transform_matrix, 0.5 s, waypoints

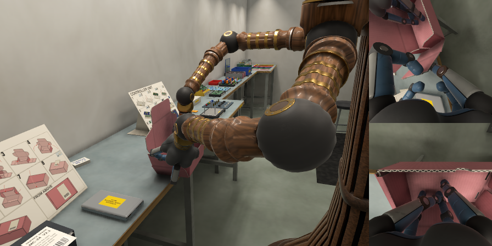R 634 38 831, 3 1 -100, 60 80 2, 0, tips 0 27 160, 35 18 190, -1 36 190, -34 1 190. L 558 278 903, 46 -49 -74, -86 -44 -25, 13, tips 0 -1 178, 34 0 132, 0 -34 132, -34 0 132. Base. Camera 98 1080 1362, 44 -85 -31, -89 -45 -4
right matrix: -0.802 0.597 0.026 0.634 0.597 0.802 0.008 0.038 -0.016 0.022 -1.000 0.831; gripper: 0.000; thumb: 0.000 0.027 0.160; index: 0.035 0.018 0.190; middle: -0.001 0.036 0.190; ring: -0.034 0.001 0.190
left matrix: 0.199 -0.864 0.463 0.558 -0.756 -0.436 -0.489 0.278 0.624 -0.252 -0.740 0.903; gripper: 0.013; thumb: 0.000 -0.001 0.178; index: 0.034 0.000 0.132; middle: 0.000 -0.034 0.132; ring: -0.034 0.000 0.132
base: 0.000 0.000 0.000

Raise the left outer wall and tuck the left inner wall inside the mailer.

right matrix: -0.797 0.604 0.015 0.633 0.604 0.797 0.003 0.038 -0.010 0.011 -1.000 0.818; thumb: 0.000 0.028 0.161; index: 0.041 0.008 0.191; middle: -0.001 0.029 0.188; ring: -0.034 0.006 0.190
left matrix: 0.479 -0.822 0.309 0.576 -0.614 -0.565 -0.552 0.251 0.628 0.075 -0.775 0.921; thumb: 0.000 -0.001 0.179; index: 0.035 0.000 0.132; middle: 0.000 -0.034 0.133
base: 0.001 0.000 0.000
